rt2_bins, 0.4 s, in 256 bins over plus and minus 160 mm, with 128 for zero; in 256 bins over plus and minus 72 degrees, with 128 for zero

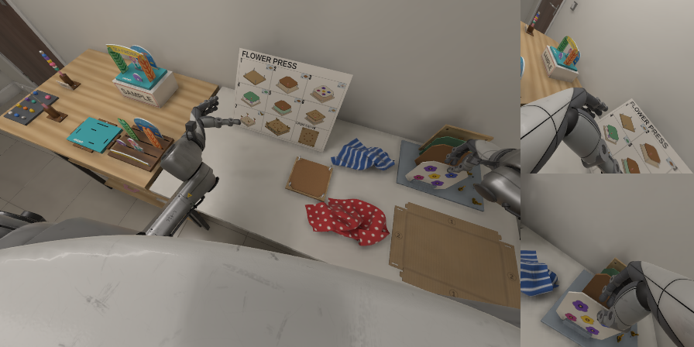R 572 -523 154, 6 0 -100, 98 -20 6, 14, tips 16 36 134, 26 66 136, 7 66 135, -11 43 71. L 571 212 249, 74 -63 -23, -62 -78 10, 104, tips 9 10 133, 25 -112 135, 6 -113 135, -11 -113 131. Base. Camera 118 10 735, 46 9 -88, 19 -98 0

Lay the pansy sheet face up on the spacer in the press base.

0 128 128 121 128 128 128 245 129 132 128 128 124 128 128 124 128 128 128 128 128 128 128 128 128 128 0 128 128 128 128 128 128 128 128 128 128 128 128 128 128 128
